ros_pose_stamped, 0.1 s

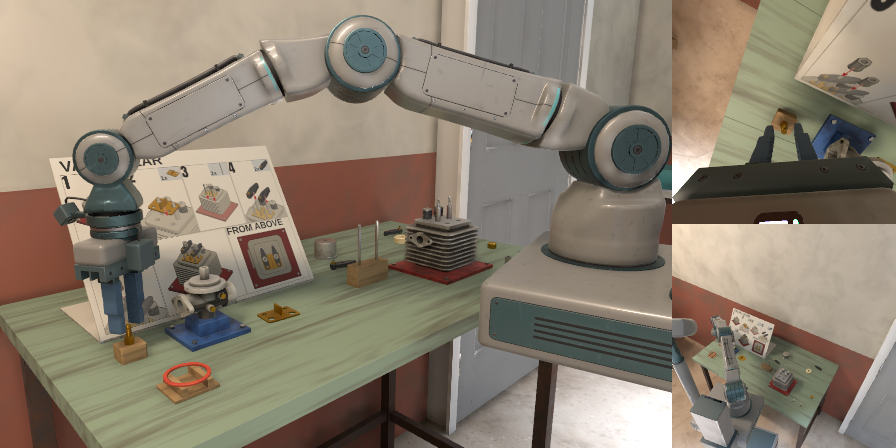R 585 446 57, -1 -1 -100, 29 -96 0, 28. Base. Camera -27 839 336, 55 -81 -21, -83 -56 0
pose: {position: {x: 0.5851, y: 0.4464, z: 0.0568}, orientation: {x: 0.989, y: 0.147, z: -0.007, w: 0.003}}
gripper: {position: 0.0276}
base: {forward: 0.0000, left: 0.0000, turn_left: 0.000}

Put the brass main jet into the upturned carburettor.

pose: {position: {x: 0.5841, y: 0.4461, z: 0.0388}, orientation: {x: 0.989, y: 0.147, z: -0.007, w: 0.003}}
